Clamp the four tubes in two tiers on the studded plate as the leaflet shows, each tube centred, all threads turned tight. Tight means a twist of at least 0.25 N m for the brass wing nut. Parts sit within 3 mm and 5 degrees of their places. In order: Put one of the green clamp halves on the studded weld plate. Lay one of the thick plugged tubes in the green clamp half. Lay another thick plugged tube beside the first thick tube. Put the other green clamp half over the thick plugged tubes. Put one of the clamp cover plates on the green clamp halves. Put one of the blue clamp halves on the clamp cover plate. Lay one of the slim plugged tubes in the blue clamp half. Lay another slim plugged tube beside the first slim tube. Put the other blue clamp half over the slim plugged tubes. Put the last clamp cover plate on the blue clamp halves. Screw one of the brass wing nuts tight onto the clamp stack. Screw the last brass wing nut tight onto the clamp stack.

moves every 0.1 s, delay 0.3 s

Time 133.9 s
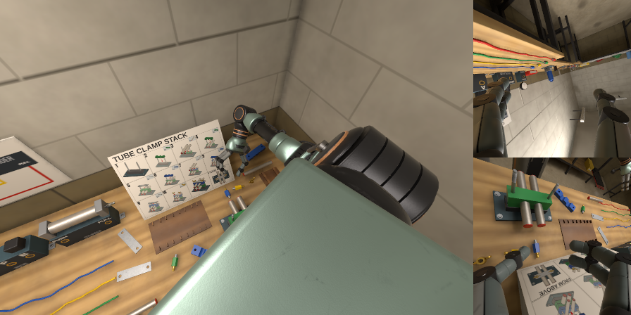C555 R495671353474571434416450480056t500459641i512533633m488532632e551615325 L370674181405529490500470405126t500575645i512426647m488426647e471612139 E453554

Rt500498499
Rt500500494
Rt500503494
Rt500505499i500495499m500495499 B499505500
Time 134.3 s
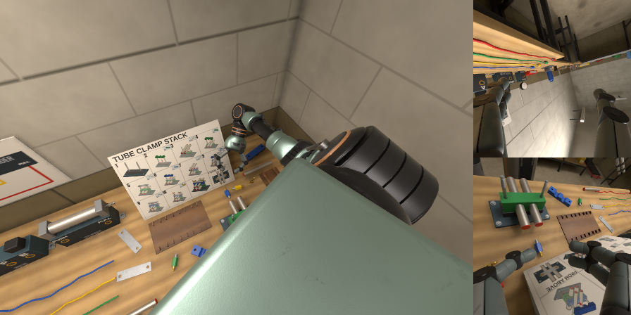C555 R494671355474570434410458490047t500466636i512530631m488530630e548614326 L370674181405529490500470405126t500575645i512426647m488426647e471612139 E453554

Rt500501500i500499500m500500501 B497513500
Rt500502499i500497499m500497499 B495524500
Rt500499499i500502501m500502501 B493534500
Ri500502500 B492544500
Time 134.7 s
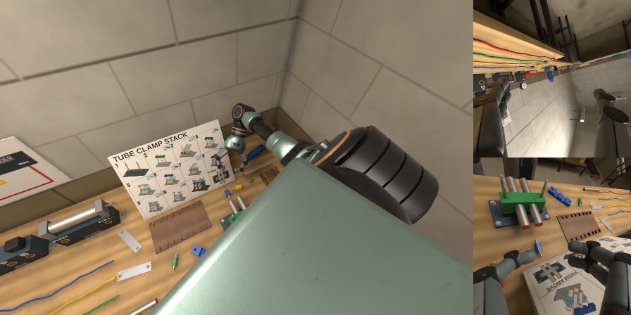C555 R494672355474570434410457490042t500469630i512528630m488528630e548614326 L369673181405529490500470405126t500575645i512426647m488426647e470612139 E453554

B490552500
Rm500501500 B489558500
Ri500501500 B487564500
B487568500
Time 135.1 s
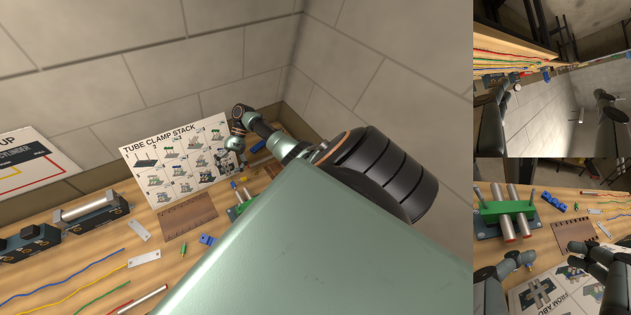C555 R493671354474570434410457490043t500469630i512529631m488529631e549614327 L369673181405529490501470405126t500575645i512426647m488426647e471612140 E453554

B486571500
B486571500
B485572500
B486570500
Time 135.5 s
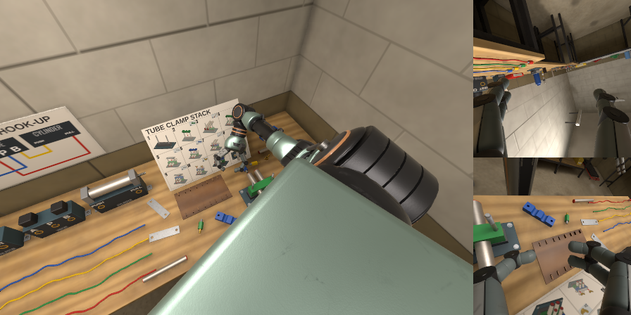C555 R494672355474570434410457490044t500469630i512530630m488530631e549614328 L369673181405529490500470405126t500575645i512426647m488426647e472612141 E453554

B487567500
B488562500
B489555500
B491547500
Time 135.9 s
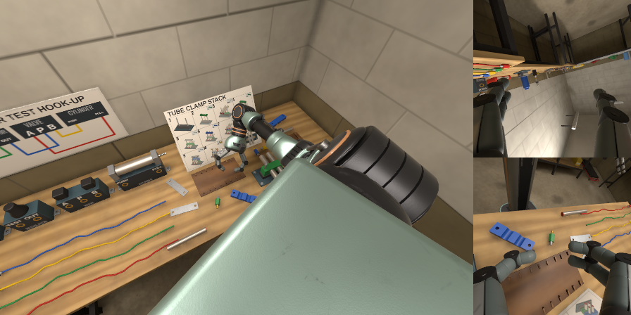C555 R494671355474570434410457490044t500469630i512530630m488530631e550614330 L370674182405529490500470405126t500575645i512426647m488426647e473612142 E453554

B492540499
B494529499
B496520500
B498510501
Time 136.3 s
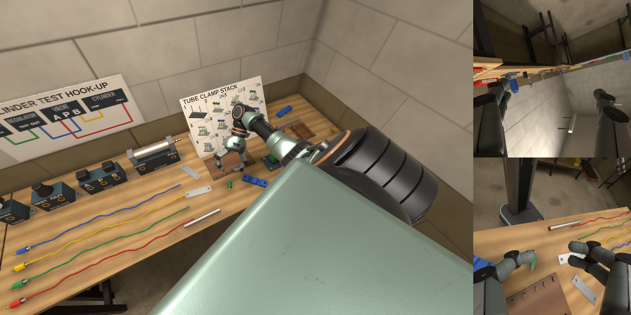C554 R494671355474571434410458490044t500469630i512530630m488530631e550614329 L370674182405529491500470405126t500575645i512426647m488426647e472612142 E453554

hold
hold
hold
hold
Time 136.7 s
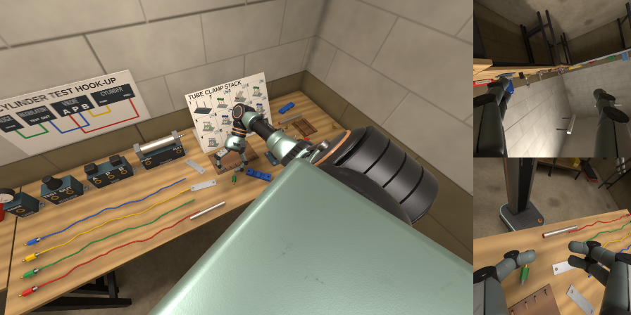C554 R494671356474571434410458490044t500469630i512530630m488530631e549614327 L370674182405529491500470405126t500575645i512426647m488426647e471612140 E453554

hold
R496500496503505496500
R493502496506511492500
R491505495509517489500
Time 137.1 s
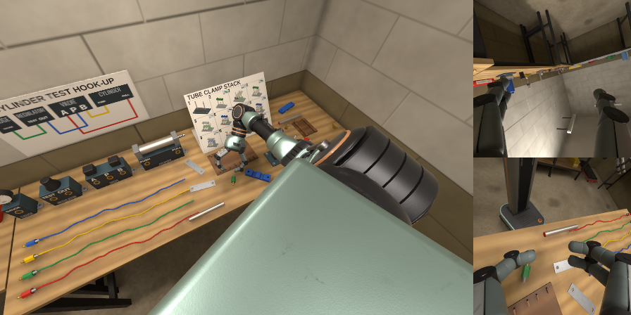C555 R494672355474570434410457490044t500469630i512530630m488530631e548614326 L370673181405529490500470405126t500575645i512426647m488426647e470612138 E453554

R490506494511522488500
R488507493512525489500
R487507493512527490500
R486508492512528491500
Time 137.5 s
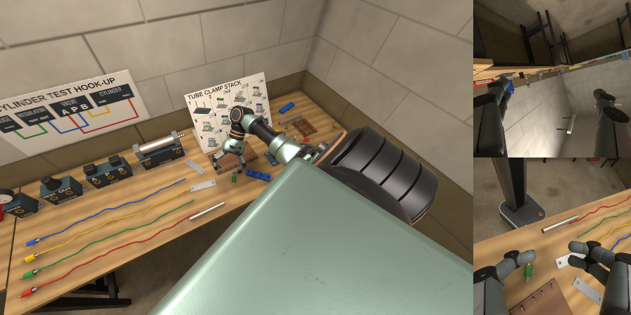C555 R491673354473579445405469503044t500469630i512530630m488530631e552616323 L370674181405529490500470405126t500575645i512426647m488426647e471612139 E453554

R486508492512529493500
R486508493511529495500
R486508493511530497500
R486509493511530499500
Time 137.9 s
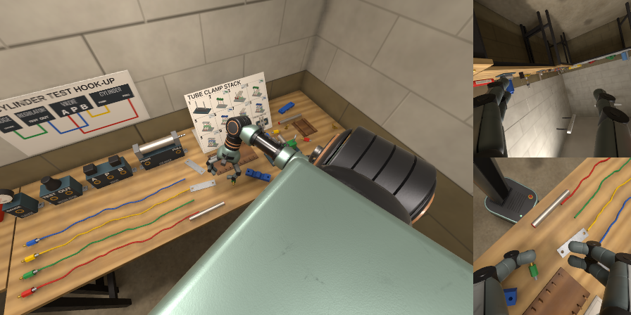C555 R485677352469590471408479534044t500469630i512530630m488530631e559620314 L370673182405529490500470405126t500575645i512426647m488426647e471612139 E453554

R486509493511530501500
R486509493510530503500
R486508493510529505500
R487508494510527506500
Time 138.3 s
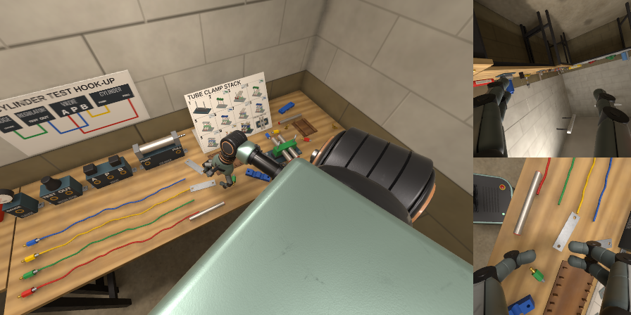C555 R479681350466594499429475565044t500469630i512530630m488530631e560625301 L370673182405529490500470405126t500575645i512426647m488426647e471612139 E453554

R488508494510525507500
R491507495508520507500
R493505496506515506500
R497503498503508504500
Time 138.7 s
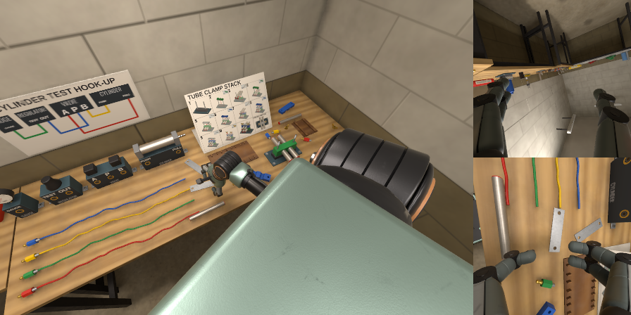C555 R473684349464590526461460583044t500469630i512530630m488530631e555630284 L370674182405529490500470405126t500575645i512426647m488426647e471612139 E453554

hold
hold
hold
hold
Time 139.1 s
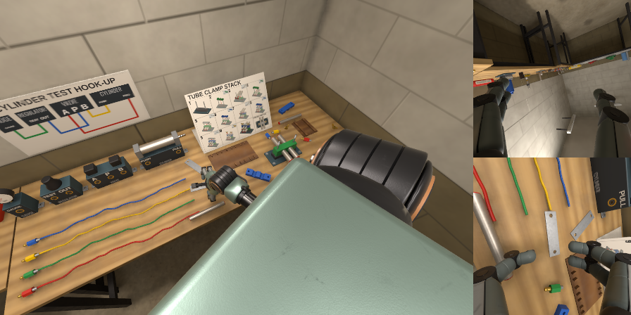C555 R471686348464585539479452585044t500469630i512530630m488530631e550631272 L370674182405529490500470405126t500575645i512426647m488426647e471612140 E453554

hold
R501499501
R501500501
R501500501
hold
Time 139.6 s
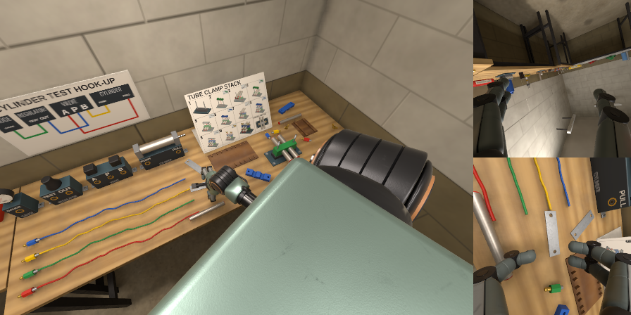C555 R471686348464585538479452585044t500469630i512530630m488530631e551631272 L370674182405529490500470405126t500575645i512426647m488426647e471612139 E453554

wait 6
Rt500499502i500501502m500501502
Rt500491509i500510509m500510509
Rt500476516i500525516m500525516
Rt500463514i500537514m500537514
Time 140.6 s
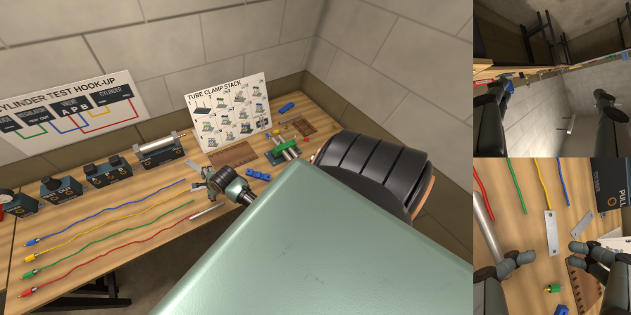C555 R471686348464585538479452585044t500469630i512530630m488530631e551631272 L370674182405529490500470405126t500575645i512426647m488426647e471612139 E453554

Rt500466507i500533507m500533507
Rt500481501
Rt500491498i500508499m500508499
Rt500497499
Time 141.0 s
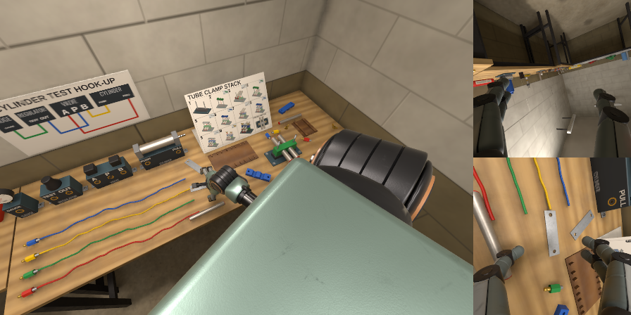C555 R471686348464585538479452585104t500440647i512561647m488560647e551631272 L370674182405529490500470405126t500575645i512426647m488426647e471612139 E453554

Ri500501500
R500499501502498498500t500509500i500492500m500492500
R499499502505492495500t500513500i500487500m500488500
R498498503508485492500i500488500m500489500
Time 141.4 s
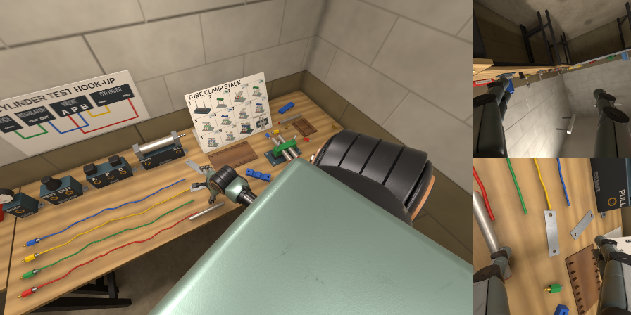C555 R471686348464585538479452585126t500426645i512574646m488573647e551631272 L370674182405529490500470405126t500575645i512426647m488426647e471612139 E453554

R497497504510478488500t500508500i500489500m500489500
R497496506512474486500t500506500i500488500m500489500
R496496506513472485500t500506500i500488500m500489500
R497497506514472484500t500506500i500489500m500489500
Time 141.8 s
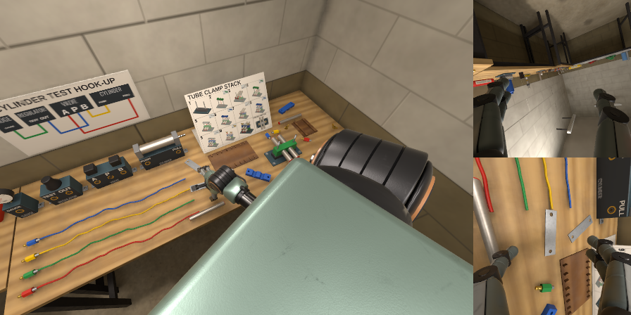C555 R470686349465585540463448577106t500438646i512561647m488562647e549631272 L370674182405529490500470405126t500575645i512426647m488426647e471612139 E453554

R497496506513472483500t500507500i500488500m500489500
R496496506513471483500t500507500i500489500m500489500
R496496506513471483500t500508500i500495500m500496500
R497497506512472483500t500508500i500496500m500495500
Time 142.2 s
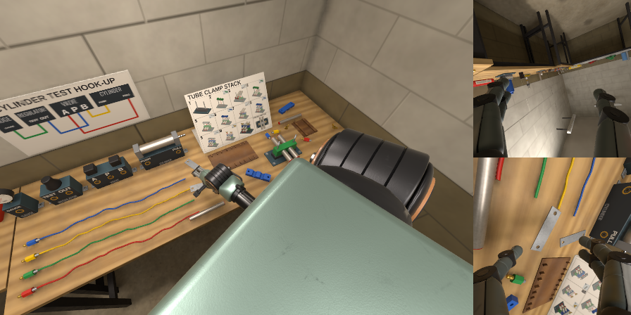C555 R469685351468585542427449546086t500445646i512548647m488549647e546631273 L370674182405529490500470405126t500575645i512426647m488426647e471612139 E453554

R497497506512472483500t500509500m500496500
R496496506512471483500t500498500m500499500
R496496506512471482500t500506499i500492499m500493499
R496496506511472482500t500504500i500499500m500499500
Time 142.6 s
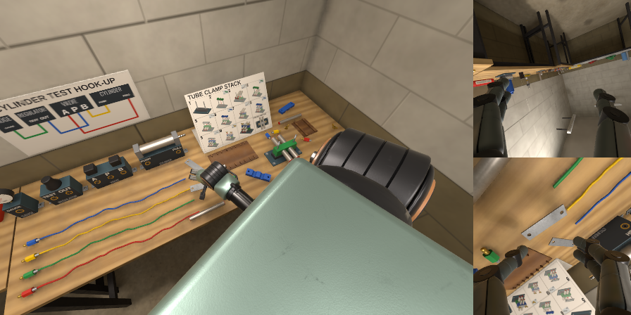C555 R467683354471585545406466504069t500454646i512540647m488541647e543632274 L370674182405529490500470405126t500575645i512426647m488426647e471612139 E453554

R497497506511472482500t500510499i500494499m500493499
R497497506511472482500t500502500i500503500m500501500
R497496506511472481500
R496496506510472481500m500503500
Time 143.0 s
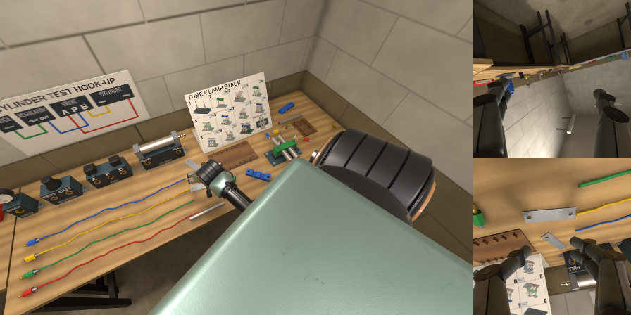C555 R465682357473584547408492462060t500459646i512536646m488537647e539632275 L370674182405529490500470405126t500575645i512426647m488426647e471612139 E453554

R497497506510472481500t500499500
R497497506510471481500
R496496506510472481500
R496496506510472480500
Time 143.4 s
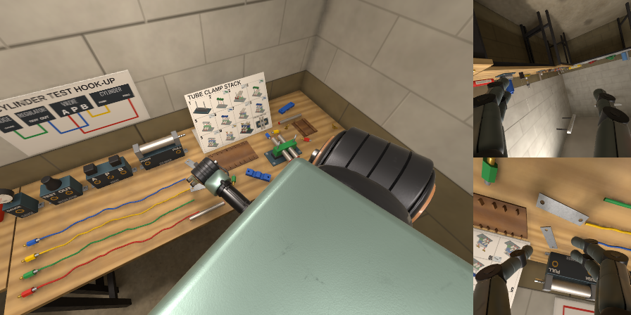C555 R464681359477584549432522430059t500461646i512538646m488537646e536632276 L370674182405529490500470405126t500575645i512426647m488426647e471612139 E453554

R497497506509472480500
R497496506509472480500
R497496506508474481500
R497497505507477483500
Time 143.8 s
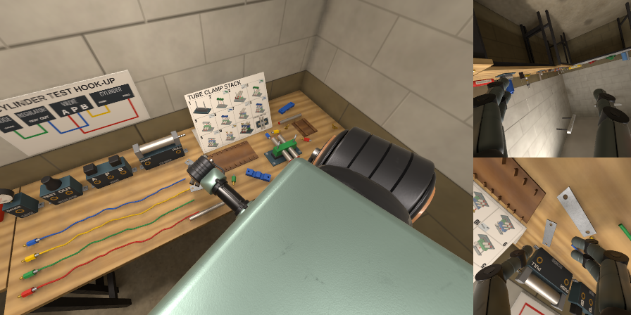C555 R462680362479583552472546416060t500461646i512538646m488538646e533632277 L370674182405529490500470405126t500575645i512426647m488426647e471612139 E453554

R498498504505482487500
R499498502504488491500
hold
R501499500
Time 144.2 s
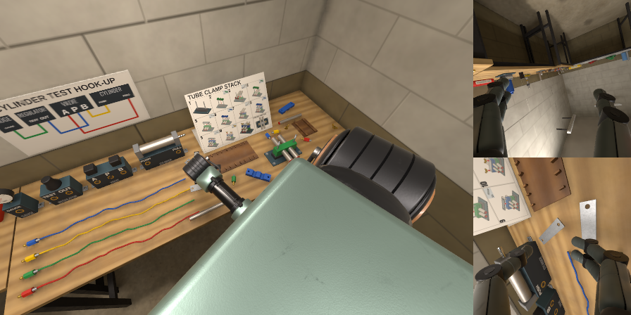C555 R461679364482582554515556419060t500461646i512538646m488538646e530631278 L370674182405529490500470405126t500575645i512426647m488426647e471612139 E453554

R501499500500500500500
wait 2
R501507502
R500515504
R499523507
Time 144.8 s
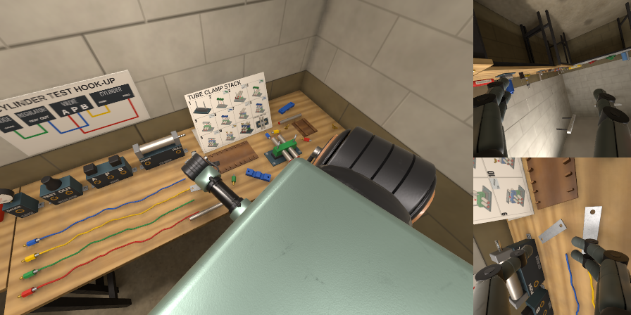C555 R461679365483582555524557422060t500461645i512538646m488538646e529631279 L370674182405529490500470405126t500575645i512426647m488426647e471612139 E453554

R498527509
R498527509
R499524508500499500500
R499518506
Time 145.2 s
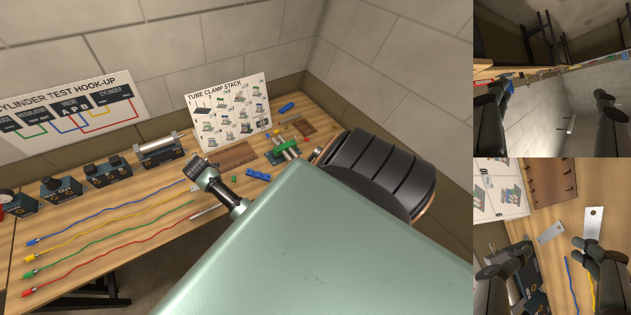C555 R460684366483582555524557422060t500461645i512538646m488538646e528631281 L370674182405529490500470405126t500575645i512426647m488426647e471612139 E453554

R500513504
R500506502
hold
R501499500
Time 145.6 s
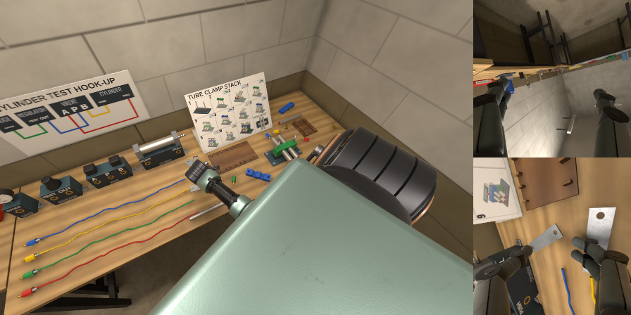C555 R459694370483582555525557422060t500461645i512538646m488538646e527631285 L370674182405529490500470405126t500575645i512426647m488426647e471612139 E453554

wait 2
R501500500
R501501500500501500500
R501503500
R500505500
R501505500
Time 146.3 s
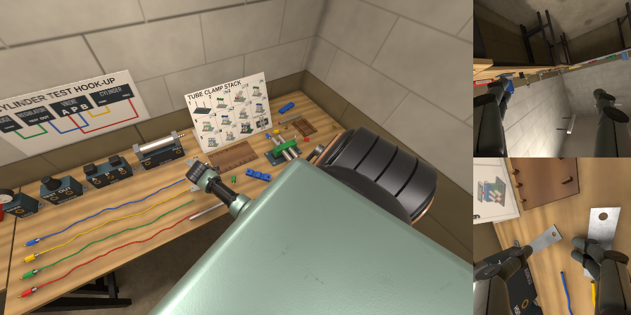C555 R459696370482582554525557422060t500461645i512538646m488538646e526631286 L370674182405529490500470405126t500575645i512426647m488426647e471612139 E453554

R501504500
hold
R501499500
Ri500501501
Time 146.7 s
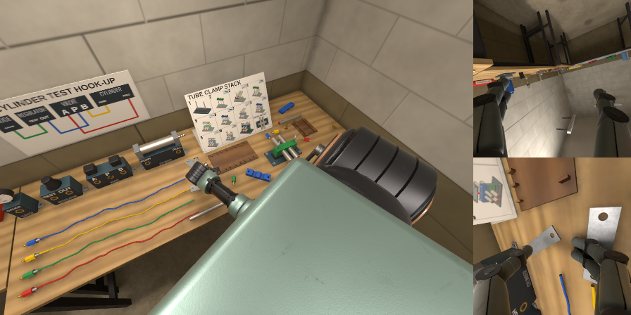C555 R459698371483582555524557422060t500461645i512538646m488538646e526630287 L370674182405529490500470405126t500575645i512426647m488426647e471612139 E453554

hold
hold
Ri500501500
hold
